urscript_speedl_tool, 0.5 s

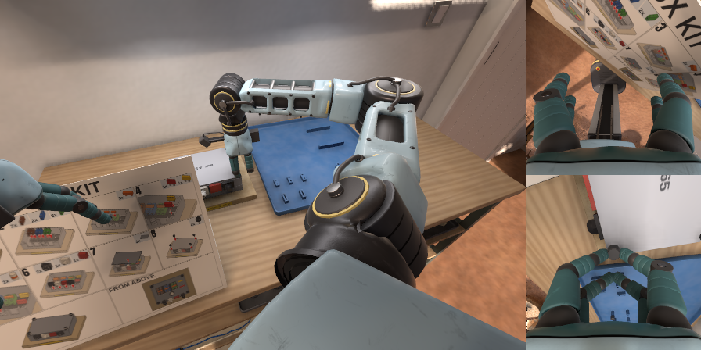R -53 446 464, 8 100 1, -15 0 99, 11, tips 18 -13 130, 19 14 130, -19 5 127, -19 -5 127. L -279 278 145, 0 100 0, 51 0 86, 112, tips 19 66 131, 19 -66 131, -19 -66 131, -19 66 131. Base. Head -59 45. Camera 544, 0 71 70, 100 0 0

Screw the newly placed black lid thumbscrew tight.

speedl(in_tool([0.020, -0.033, -0.001, 0.17, 0.00, 2.16]), a=5) # right
rq_move(254) # right
set_thumb([0.002, -0.004, 0.002]) # right
set_index([0.000, 0.005, 0.004]) # right
set_middle([0.000, 0.005, 0.003]) # right
set_ring([0.000, -0.002, 0.002]) # right
speedl(in_tool([0.000, 0.000, 0.000, 0.00, 0.00, 0.00]), a=5) # left
rq_move(0) # left
set_thumb([0.000, 0.000, 0.000]) # left
set_index([0.000, 0.000, 0.000]) # left
set_middle([0.000, 0.000, 0.000]) # left
set_ring([0.000, 0.000, 0.000]) # left
set_base([0.000, 0.000, 0.000])
set_head([0.00, 0.00])
